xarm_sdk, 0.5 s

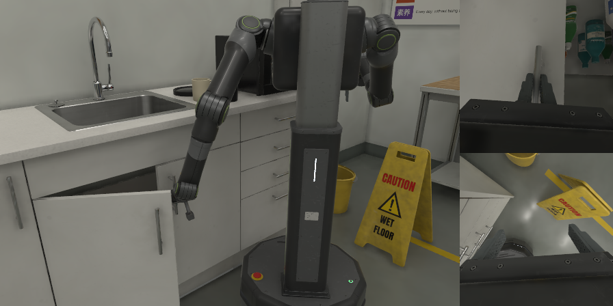R 590 -311 866, 13 -9 -99, -5 -100 8, 110. L -57 511 590, 70 40 -59, -49 87 0, 12. Camera -1280 169 1246, 93 10 -35, 10 -100 -1
right.set_servo_cartesian([589.7, -310.7, 866.4, 175.1, -7.6, -2.2])
right.set_gripper_position(850)
left.set_servo_cartesian([-57.3, 510.9, 589.8, -180.0, 53.9, -150.7])
left.set_gripper_position(91)

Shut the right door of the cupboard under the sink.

right.set_servo_cartesian([589.6, -311.0, 866.3, 175.2, -7.6, -2.2])
left.set_servo_cartesian([-50.5, 519.8, 589.5, -180.0, 53.8, -149.9])
left.set_gripper_position(200)
